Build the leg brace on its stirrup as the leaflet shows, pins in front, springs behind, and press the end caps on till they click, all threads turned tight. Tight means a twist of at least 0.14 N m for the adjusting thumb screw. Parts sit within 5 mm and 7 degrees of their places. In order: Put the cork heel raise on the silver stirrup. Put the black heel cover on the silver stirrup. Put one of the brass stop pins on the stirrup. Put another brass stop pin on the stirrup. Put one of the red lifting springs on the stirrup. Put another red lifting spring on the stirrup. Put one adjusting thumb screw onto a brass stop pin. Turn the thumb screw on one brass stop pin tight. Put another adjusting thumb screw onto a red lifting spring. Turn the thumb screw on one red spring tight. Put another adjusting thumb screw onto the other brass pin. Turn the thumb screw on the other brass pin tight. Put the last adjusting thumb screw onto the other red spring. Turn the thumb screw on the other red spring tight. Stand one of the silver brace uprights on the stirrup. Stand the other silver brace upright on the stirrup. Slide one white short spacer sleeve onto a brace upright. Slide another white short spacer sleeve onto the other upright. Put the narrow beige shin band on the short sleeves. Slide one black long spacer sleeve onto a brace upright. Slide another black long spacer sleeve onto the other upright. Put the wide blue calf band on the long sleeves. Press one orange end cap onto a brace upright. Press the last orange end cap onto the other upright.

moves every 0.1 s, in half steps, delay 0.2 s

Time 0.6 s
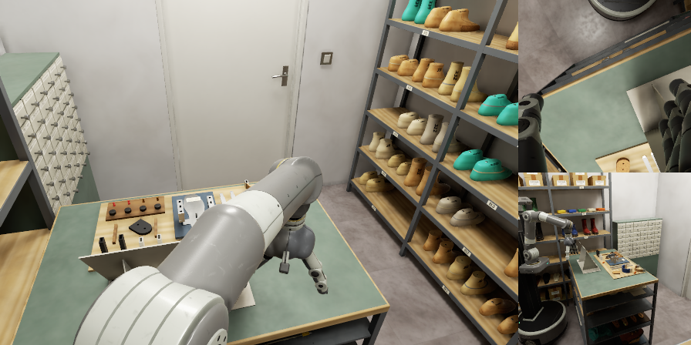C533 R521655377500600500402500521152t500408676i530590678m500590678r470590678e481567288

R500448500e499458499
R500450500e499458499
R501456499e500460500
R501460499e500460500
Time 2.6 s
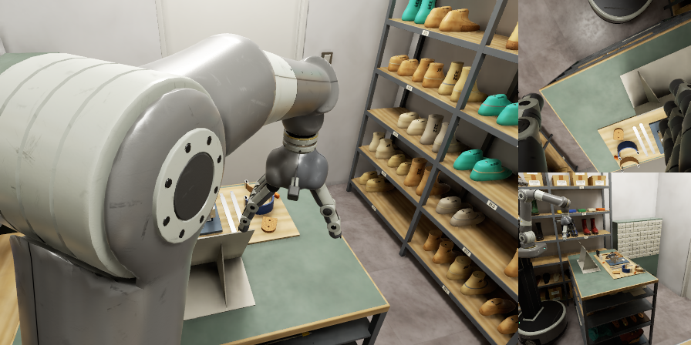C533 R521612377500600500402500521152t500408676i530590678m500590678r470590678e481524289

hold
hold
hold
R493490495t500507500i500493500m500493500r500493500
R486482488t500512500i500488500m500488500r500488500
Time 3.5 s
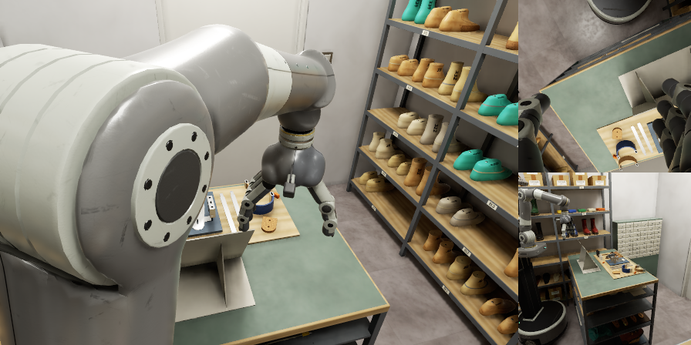C533 R517610374500600500402500521136t500419676i530578679m500578679r470578679e478523283

R463504472t500507500i500488500m500488500r500488500
R463506472t500507500i500488500m500488500r500488500
R464508473t500508500i500490500m500490500r500490500
R464508473t500508499i500495500m500495500r500495500
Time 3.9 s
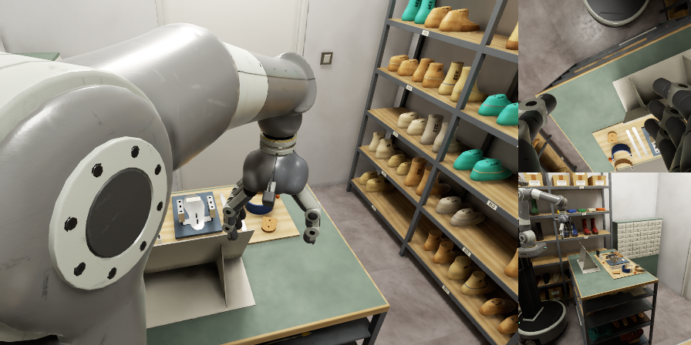C533 R508610368500600500402500521115t500427676i530565678m500565678r470565678e474521276

R464510473t500509499i500497500m500497500r500497500
R464510473t500509500
R464512473t500503501i500495500m500495500r500495500
R466514475t500501500i500499500m500499500r500499500
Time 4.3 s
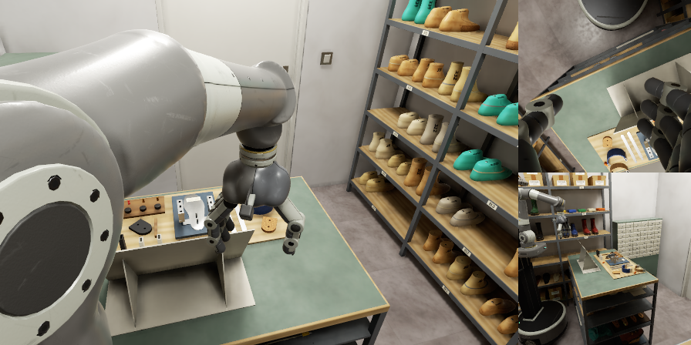C533 R500613362500600500402500521099t500435676i530558678m500558678r470558678e471521269

R467518476t500504500i500497500m500497500r500497500
R468520478t500514499i500494500m500494500r500494500
R478524482t500503500i500501500m500501500r500501500
R486522488
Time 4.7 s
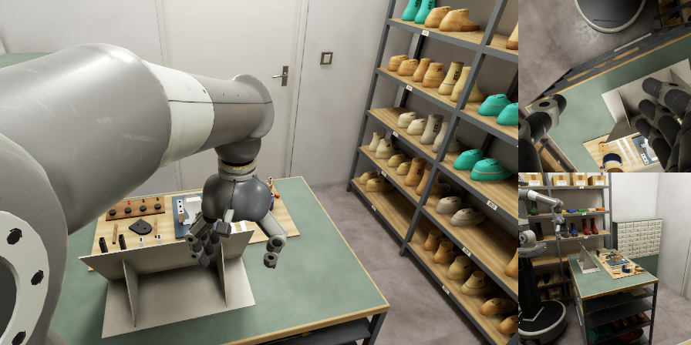C533 R493616356500600500402500521092t500439676i530555678m500555678r470555678e469521263

R493514495
hold
hold
hold
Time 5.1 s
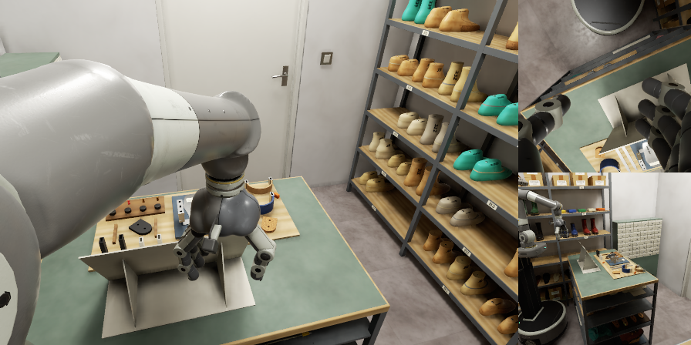C533 R490620354500600500402500521090t500442676i530556678m500556678r470556678e468521263

B500500498
B500500492
B500500483
B500500473
R501500499 B500500465
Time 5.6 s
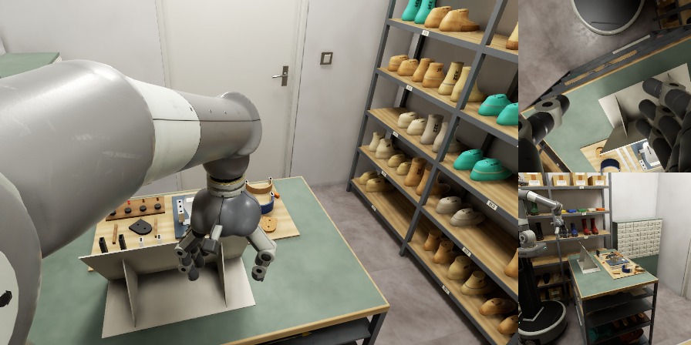C533 R492620354500600500403500523091t500442676i530556678m500556678r470556678e468521263

B500500457
B500500450
B500500443
R503500500 B500500437
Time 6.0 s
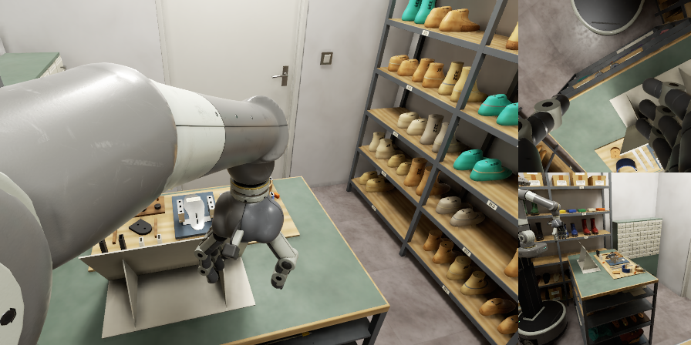C533 R503620350500600500406500534091t500442676i530556678m500556678r470556678e470521262

B500500431
B500500427
B500500424
B500500422
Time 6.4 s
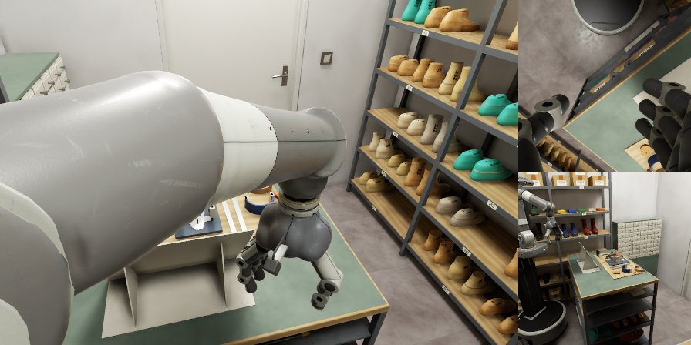C533 R523620341500600500415500552091t500442676i530556678m500556678r470556678e472521262

B500500420
B500500419
B500500420
B500500422
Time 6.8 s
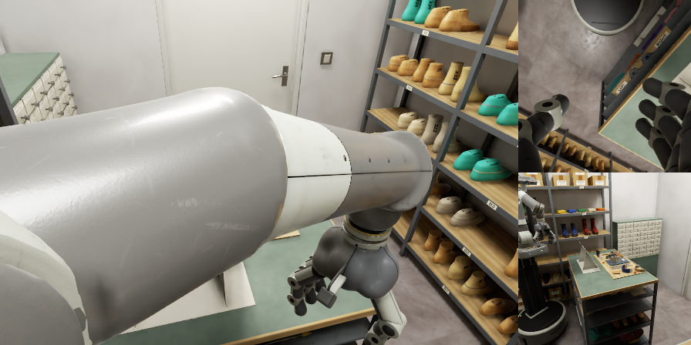C533 R543620325500600500430500571091t500442676i530556678m500556678r470556678e474521260

B500500425
B500500428
B500500433
B500500438
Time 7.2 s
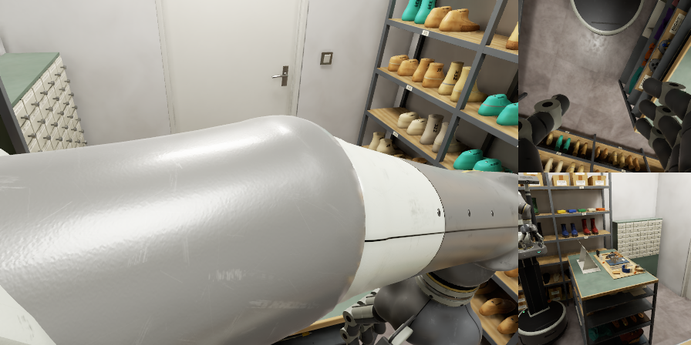C533 R558620305500600500449500586091t500442676i530556678m500556678r470556678e476521259

B500500444
B500500452
B500500460
R499498501 B500500467
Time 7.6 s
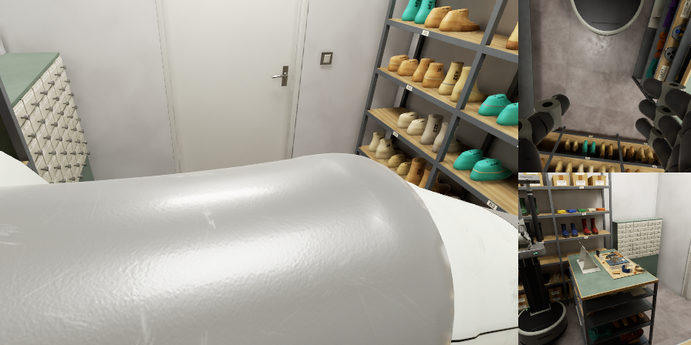C533 R566620288500600500465500594091t500442676i530556678m500556678r470556678e477521257

B500500475
B500500485
R499500501 B500500494
hold
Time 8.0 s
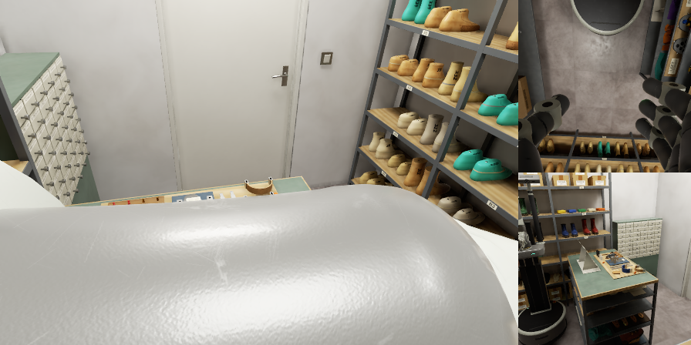C533 R569620279500600500474500597091t500442676i530556678m500556678r470556678e478521256

hold
hold
hold
B503500500
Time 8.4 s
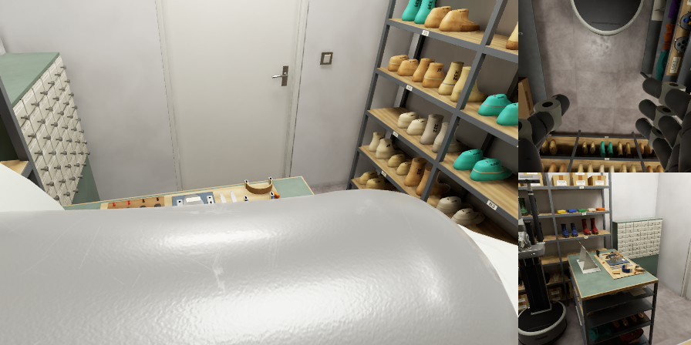C533 R569620278500600500475500597091t500442676i530556678m500556678r470556678e477521256

B508500500
B515500500
B522500501
B528500501
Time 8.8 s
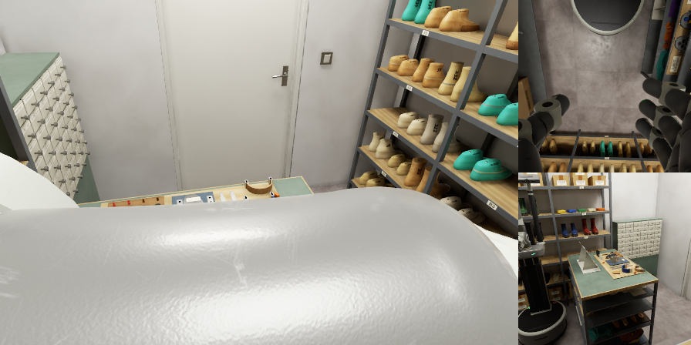C533 R572620279500600500474500597091t500442676i530556678m500556678r470556678e481521257

B533500501
B539500501
B544500502
B549500502
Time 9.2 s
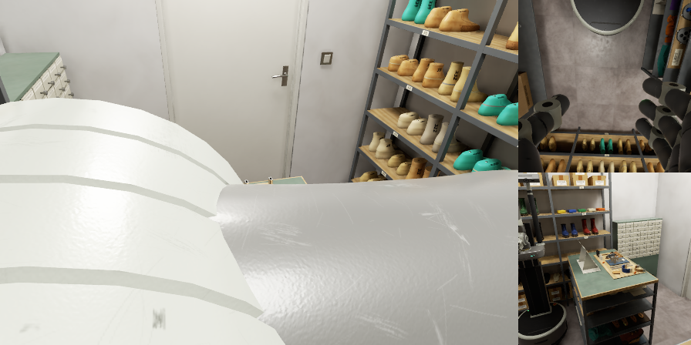C533 R586620283500600500474500597091t500442676i530556678m500556678r470556678e495521261

B554500502
B558500502
B562500502
B565500502
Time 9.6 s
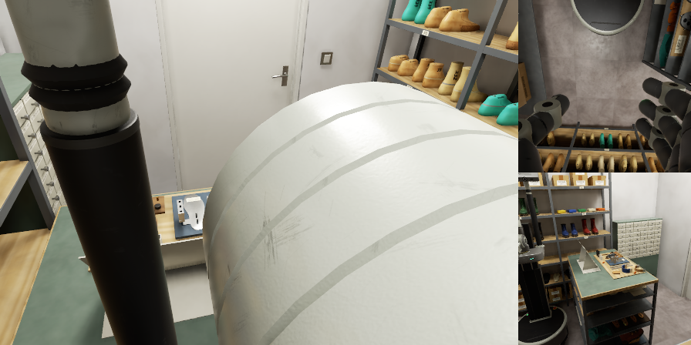C533 R609620290500600500474500596091t500442676i530556678m500556678r470556678e517521267

B567500503
B569500503
B571500503
B572500503
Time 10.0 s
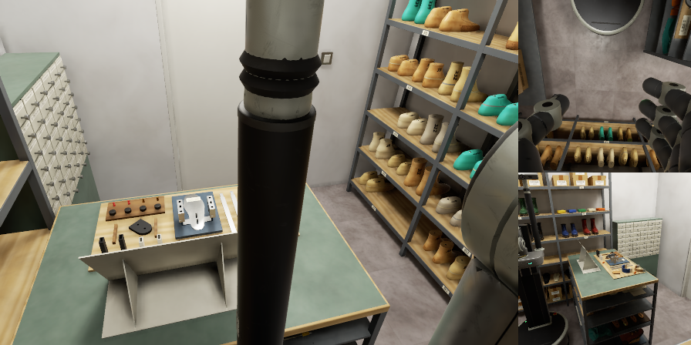C533 R637620298500600500473500596091t500442676i530556678m500556678r470556678e546521275

B572500503
B571500502
B570500502
B569500502
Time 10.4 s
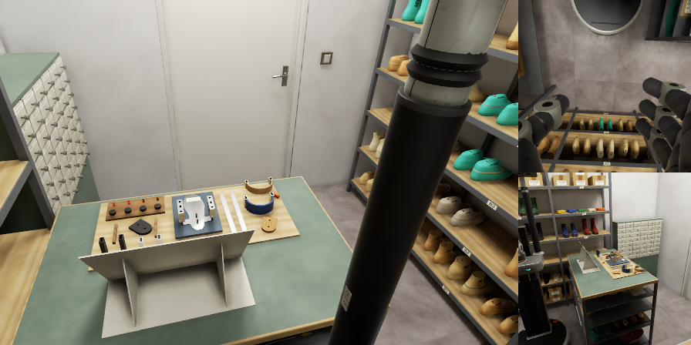C533 R668620308500600500472500596091t500442676i530556678m500556678r470556678e577521284

B567500503
B564500503
B561500502
B557500502
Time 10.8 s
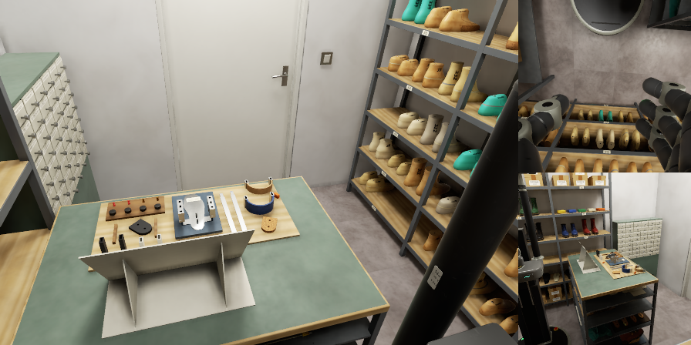C533 R696620317500600500472500596091t500442676i530556678m500556678r470556678e605521292

B553500502
B548500502
B543500502
B538500501
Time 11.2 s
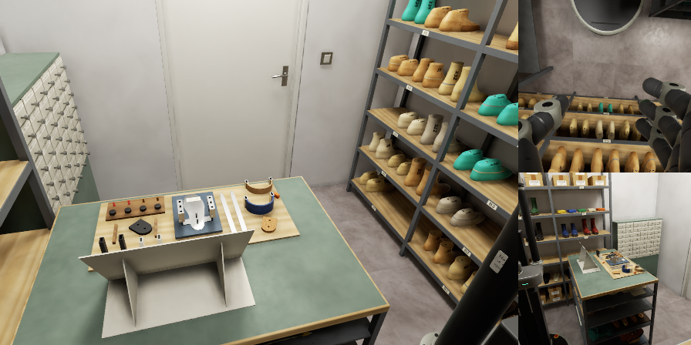C533 R719620324500600500471500596091t500442676i530556678m500556678r470556678e628521299

B532500501
B526500501
B520500501
B514500500
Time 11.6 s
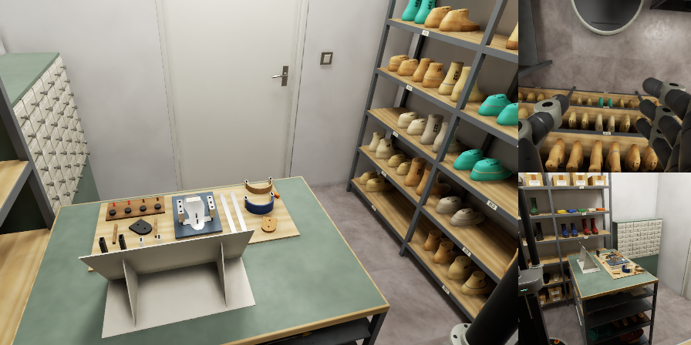C533 R733620329500600500471500596091t500442676i530556678m500556678r470556678e642521303

B507500499
B503500501
B504500506
B509500512
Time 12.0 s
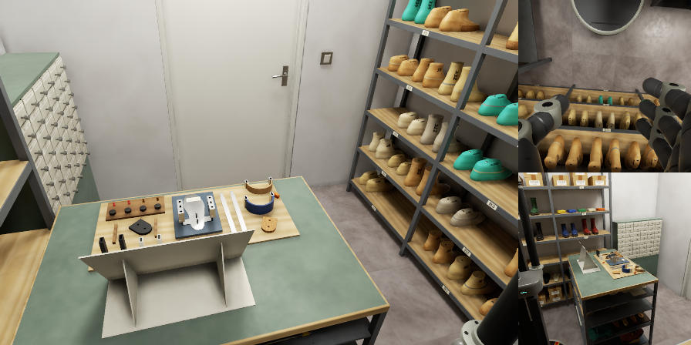C533 R736620330500600500471500596091t500442676i530556678m500556678r470556678e646521305

B515501520
B521501527
B525501532
B530501539
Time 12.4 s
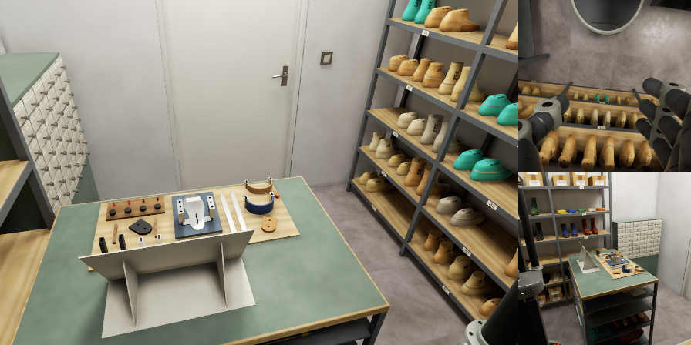C533 R740620338500600500465500594091t500442676i530556678m500556678r470556678e651521307

R500500503 B535502546
B539502551
B543502555
B546503560
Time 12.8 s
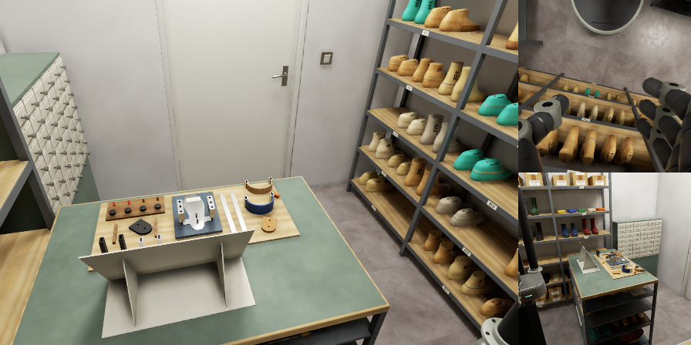C533 R748620358500600500452500588091t500442676i530556678m500556678r470556678e664521314

B550503566
B553504568
B556504572
B558504574
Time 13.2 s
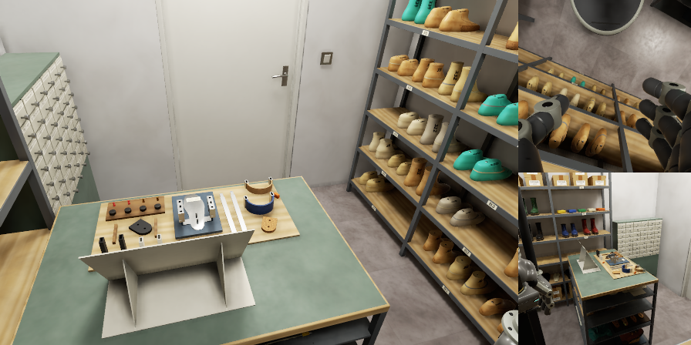C533 R754620388500600500436500577091t500442676i530556678m500556678r470556678e681521328

B560505577
R499500501 B561505580
B562505580
B563505581
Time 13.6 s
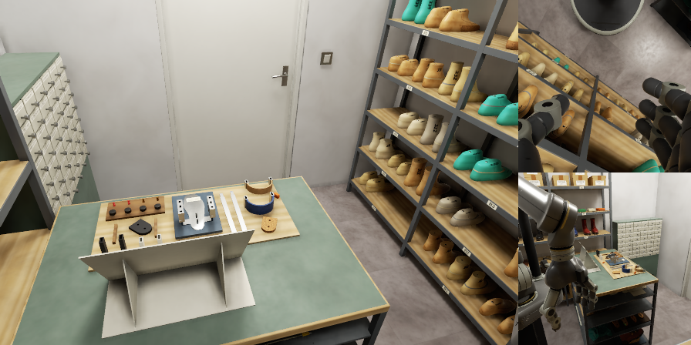C533 R754620424500600500419500559091t500442676i530556678m500556678r470556678e697521349

B563505581
B562505581
B562505580
B561505578
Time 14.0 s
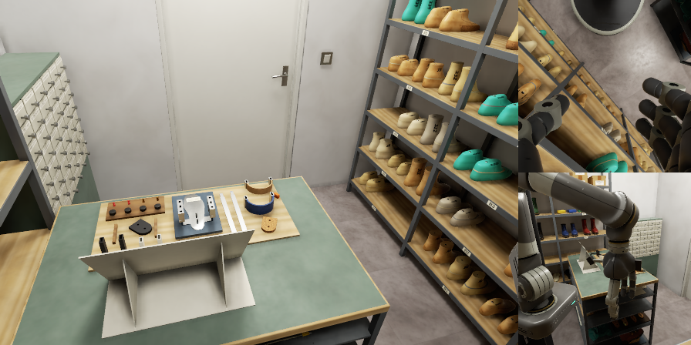C533 R744620462500600500407500536091t500442676i530556678m500556678r470556678e708521374

B559505577
B557505574
B554505570
B551504566
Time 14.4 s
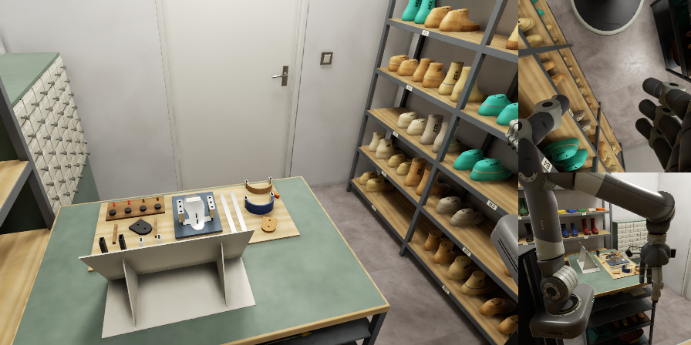C533 R726620494500600500401500513091t500442676i530556678m500556678r470556678e712521400

B548504560
B545504556
B542503551
B537503544
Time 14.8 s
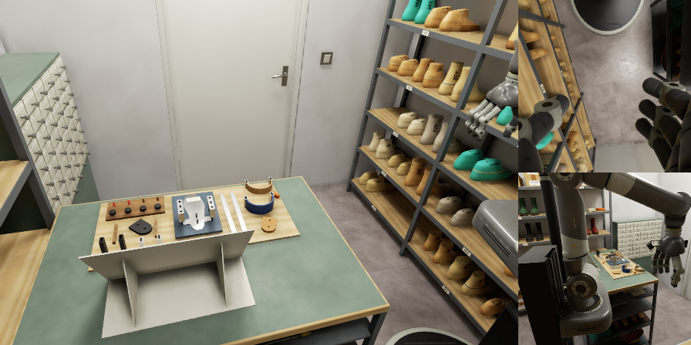C533 R705620516500600500400500492091t500442676i530556678m500556678r470556678e710521422

R501500499 B532502539
B528502531
B524501525
R501500501 B518501518
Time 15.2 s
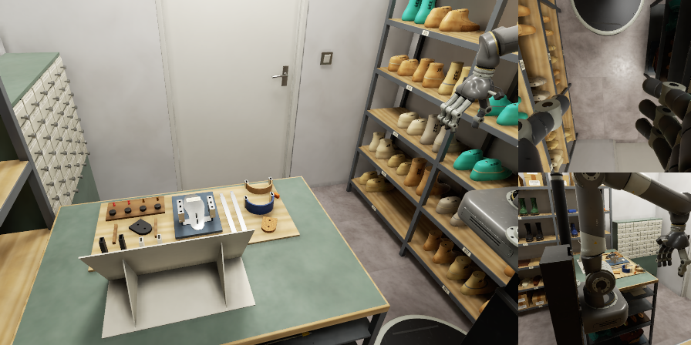C533 R688620529500600500402500478091t500442676i530556678m500556678r470556678e707521436

B513501513
R503498497 B508501508
B503501503
hold
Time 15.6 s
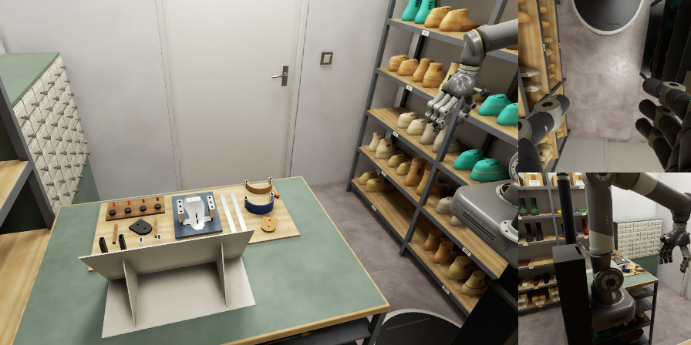C533 R682620534500600500403500474091t500442676i530556678m500556678r470556678e705521442

hold
hold
hold
hold
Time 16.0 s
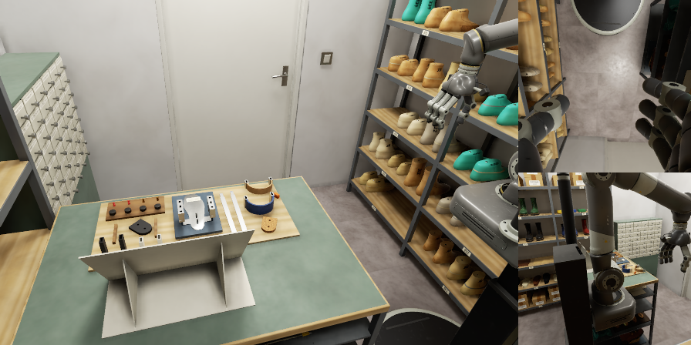C533 R682620534500600500403500474091t500442676i530556678m500556678r470556678e705521442

hold
hold
hold
B501500500
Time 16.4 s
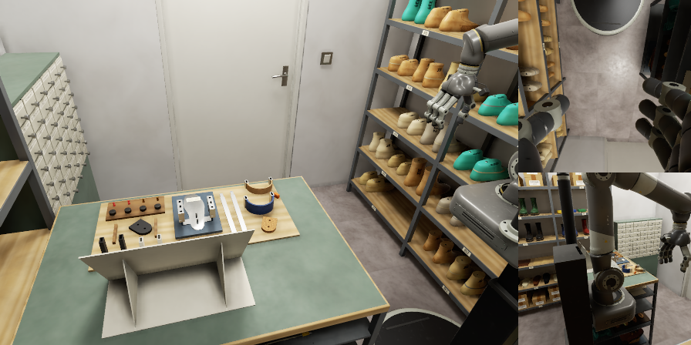C533 R682620534500600500403500474091t500442676i530556678m500556678r470556678e705521442

B506500499
B512500499
B518500496
B525500493
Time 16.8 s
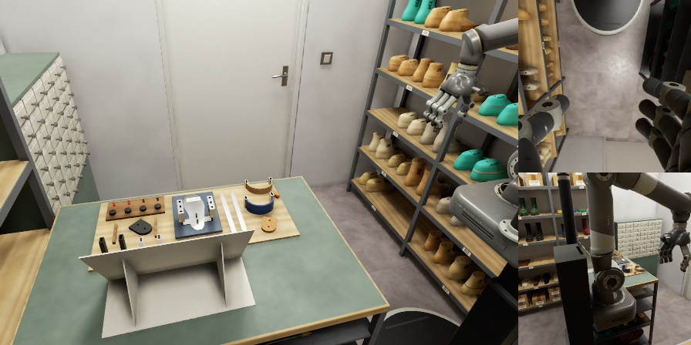C533 R680620536500600500404500473091t500442676i530556678m500556678r470556678e704521445

B531499491
B536499490
B541499492
B547499492
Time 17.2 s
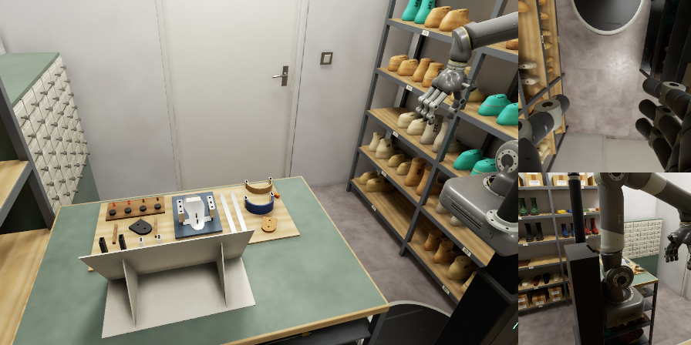C533 R677620549500600500404500473091t500442676i530556678m500556678r470556678e700521457

B551498492
B555498493
B560498495
B563498496
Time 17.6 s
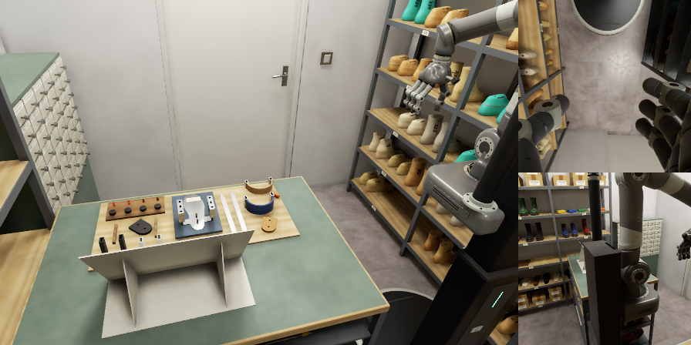C533 R673620570500600500403500474091t500442676i530556678m500556678r470556678e695521479

B565498497
B568499499
B570499500
B571499499
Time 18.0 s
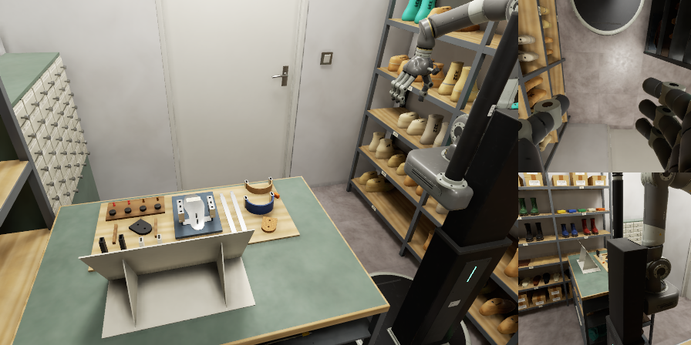C533 R667620599500600500403500476091t500442676i530556678m500556678r470556678e688521507

B572499499
B572499499
B572499499
B571499499
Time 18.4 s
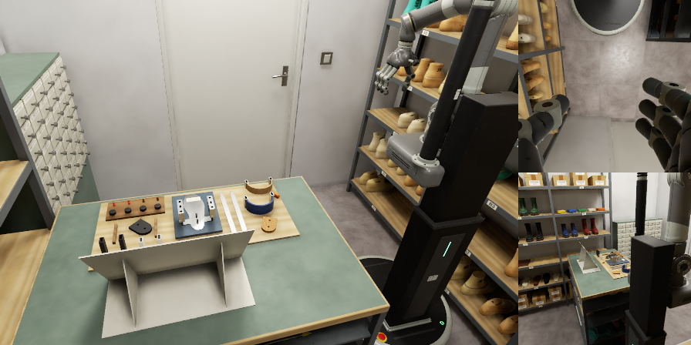C533 R660620630500600500403500476091t500442676i530556678m500556678r470556678e680521538

B569499500
B567499500
B564499500
B561499500
